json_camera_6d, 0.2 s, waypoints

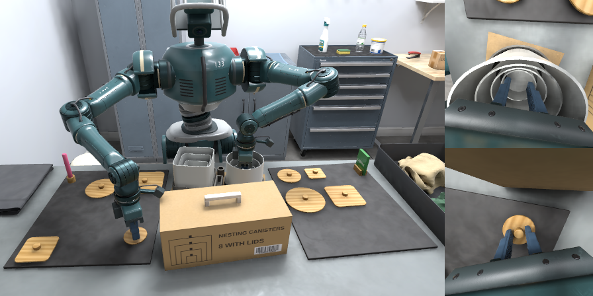R -257 245 909, -1 87 50, 43 45 -78, 26. L 81 102 1137, 0 87 50, -7 49 -87, 34. Base. Camera 696, 0 -87 -49
{"right": {"position": [-0.257, 0.245, 0.909], "rotation": [0.902, -0.210, 0.378, 0.433, 0.448, -0.782], "gripper": 0.026}, "left": {"position": [0.081, 0.102, 1.137], "rotation": [0.997, 0.040, -0.061, -0.073, 0.494, -0.866], "gripper": 0.034}, "base": [0.000, 0.000, 0.000]}

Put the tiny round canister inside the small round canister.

{"right": {"position": [-0.257, 0.245, 0.909], "rotation": [0.902, -0.210, 0.378, 0.433, 0.449, -0.782], "gripper": 0.010}, "left": {"position": [0.081, 0.102, 1.137], "rotation": [0.997, 0.040, -0.061, -0.072, 0.495, -0.866], "gripper": 0.030}, "base": [0.000, 0.000, 0.000]}
